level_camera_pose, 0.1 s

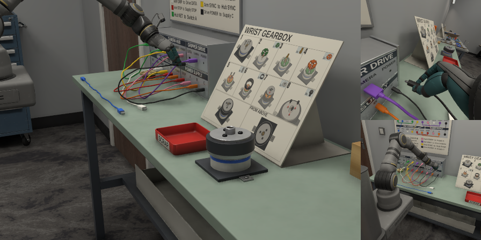R -19 289 1568, 49 85 21, 39 0 -92, 0, tips 14 30 104, 13 48 105, 6 38 52. Base. Camera 1224, -1 30 96, 100 4 0
R495572642549585521539500408000t500500500i500500500m500500500 B500500500

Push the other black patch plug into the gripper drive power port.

R502573643549584522540500408000t503523490i505477489
